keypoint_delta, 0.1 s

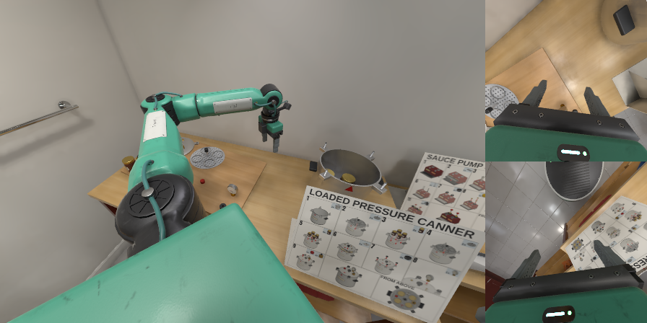R 369 305 -24, 0 100 0, -54 0 84, 110. L 119 411 582, 11 99 4, 42 -1 -91, 77. Base. Head 57 41. Camera 1451, 0 66 75, 100 0 0

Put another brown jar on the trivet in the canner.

R500500500500501500500500500 L448512511491500495491501495 B500500500 E500500
